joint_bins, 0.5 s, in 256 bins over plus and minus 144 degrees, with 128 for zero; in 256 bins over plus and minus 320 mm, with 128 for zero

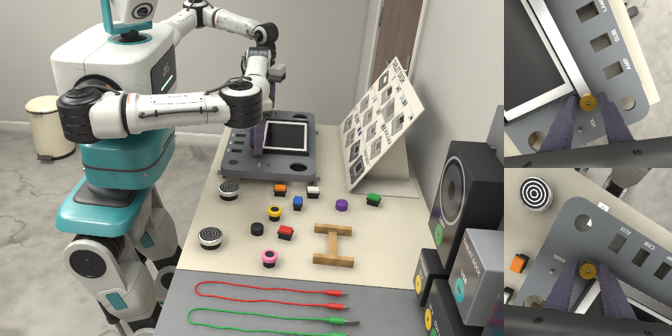R joints 92 -10 -90 83 -88 89 -110, 358 133 82, 0 0 -100, -38 93 0, 36. L joints 122 82 -123 120 -87 87 110, 358 381 82, 0 0 -100, -95 30 0, 36. Torso joints 366. Base. Camera 459 -1030 720, -8 85 -52, 99 11 2

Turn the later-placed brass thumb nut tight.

128 128 128 128 128 128 82 72 125 128 131 128 127 128 174 72 128 128 128 128
